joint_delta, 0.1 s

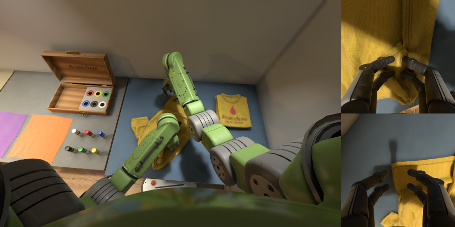R joints -15 22 24 55 135 126 -73, 578 -66 61, 0 -1 -100, -73 -68 1, 42, tips 19 -29 147, 18 29 147, -18 28 147, -18 -28 147. L joints -44 -37 62 73 41 -120 128, 304 -16 18, 0 0 -100, -73 -68 0, 15, tips 19 16 146, 18 -15 146, -18 -14 146, -18 15 146. Torso joints 733. Base. Head -6 63. Camera 95 -6 779, 45 -5 -89, -10 -100 0

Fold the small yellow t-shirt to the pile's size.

R500500500500500500500499t500501500m500500500r500500500 L500501498499499502499485t500479490i500530484m500528485r500470485 B500500500
